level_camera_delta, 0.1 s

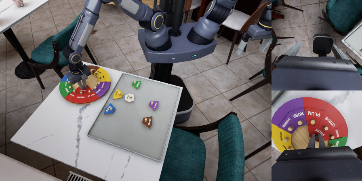R -295 746 649, 0 100 0, -74 0 -67, 11. L 527 507 659, 0 100 0, -98 0 -22, 110. Base. Camera 1532, 0 77 64, 100 0 0

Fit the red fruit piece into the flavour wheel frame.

R500500500500500500513 L500500500 B500500500
